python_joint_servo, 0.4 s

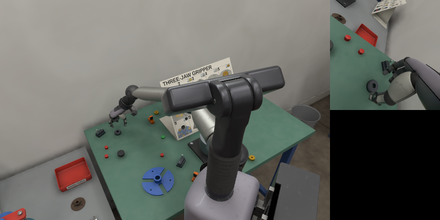R joints 98 46 68 54 -52 -50 -42, 643 -279 921, -1 0 -100, 81 59 0, 31, tips 12 10 105, 13 69 105, 5 37 63, -8 34 56. Torso joints 753. Base. Camera -17 328 1721, 41 -65 -64, -87 -49 -5
arm.servo_j([1.703, 0.807, 1.184, 0.934, -0.900, -0.873, -0.733])
arm.gripper.move(0.031)
arm.move_thumb(0.012, 0.010, 0.105)
arm.move_index(0.013, 0.069, 0.105)
arm.move_middle(0.005, 0.037, 0.063)
arm.move_ring(-0.008, 0.034, 0.056)
torso.move(0.753)
base.move(0.000, 0.000, 0.000)

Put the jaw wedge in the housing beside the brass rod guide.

arm.servo_j([1.625, 0.709, 1.174, 0.784, -0.875, -0.800, -0.695])
arm.move_thumb(0.013, 0.009, 0.104)
arm.move_middle(0.005, 0.036, 0.062)
